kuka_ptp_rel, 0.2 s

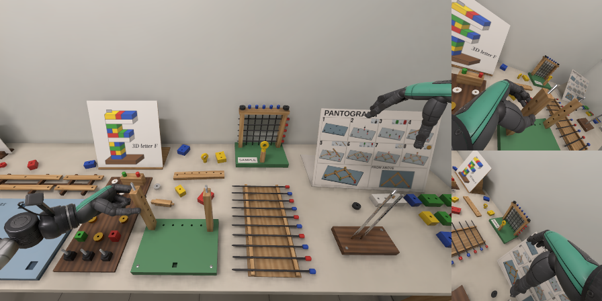R joints 31 59 8 101 77 -85 -15, 502 -398 1108, 13 7 -99, 89 44 14, 96, tips 15 -12 123, 21 106 124, 4 106 125, -13 107 122, -28 104 102. L joints -13 46 6 102 119 -48 -5, 427 239 910, -1 -94 -34, -100 1 0, 22, tips 15 -27 124, 24 -64 125, 6 -65 125, -10 -43 56, -22 -42 51. Torso joints 289. Base. Head 0 35. Camera 123 0 1354, 77 0 -64, 0 -100 0

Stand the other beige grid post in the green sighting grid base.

L: PTP_REL {A1 0.42, A2 -0.69, A3 -0.54, A4 -1.00, A5 -0.11, A6 -0.30, A7 -0.97}
L: GRIP(7.4)
